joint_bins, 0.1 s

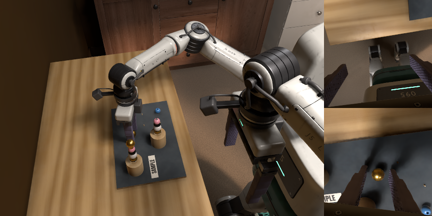R joints 117 40 -110 81 -70 91 -127, 525 -258 31, 1 0 -100, -26 -97 0, 44. L joints 157 20 -104 86 151 -106 66, 295 75 279, 0 0 -100, 0 -100 0, 128. Torso joints 204. Base. Camera 490 364 807, -8 -68 -73, -99 16 -4

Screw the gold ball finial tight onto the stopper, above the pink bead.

128 128 128 128 128 128 128 24 128 128 128 128 128 128 128 255 128 128 128 128
